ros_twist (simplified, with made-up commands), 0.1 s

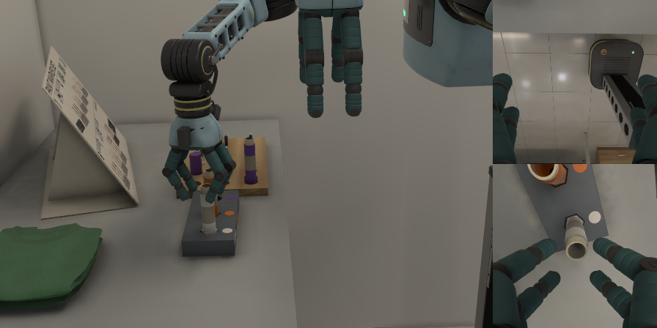R 471 35 119, -2 1 -100, -94 33 3, 33, tips 18 -24 131, 19 25 131, -19 23 131, -19 -23 131. L 293 362 377, 0 0 -100, 0 -100 0, 112, tips 19 66 131, 19 -66 131, -19 -66 131, -19 66 131. Base. Camera 362 1048 560, 3 -93 -37, -100 -2 -4

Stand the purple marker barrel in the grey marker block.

right_twist: {linear: {x: -0.039, y: -0.102, z: 0.115}, angular: {x: 0.00, y: 0.00, z: 0.00}}
right_gripper: {position: 0.033}
right_thumb: {thumb_x: 0.000, thumb_y: 0.000, thumb_z: 0.000}
right_index: {index_x: 0.000, index_y: 0.000, index_z: 0.000}
right_middle: {middle_x: 0.000, middle_y: 0.000, middle_z: 0.000}
right_ring: {ring_x: 0.000, ring_y: 0.000, ring_z: 0.000}
left_twist: {linear: {x: 0.000, y: 0.000, z: 0.000}, angular: {x: 0.00, y: 0.00, z: 0.00}}
left_gripper: {position: 0.112}
left_thumb: {thumb_x: 0.000, thumb_y: 0.000, thumb_z: 0.000}
left_index: {index_x: 0.000, index_y: 0.000, index_z: 0.000}
left_middle: {middle_x: 0.000, middle_y: 0.000, middle_z: 0.000}
left_ring: {ring_x: 0.000, ring_y: 0.000, ring_z: 0.000}
cmd_vel: {linear: {x: 0.000, y: 0.000}, angular: {z: 0.00}}
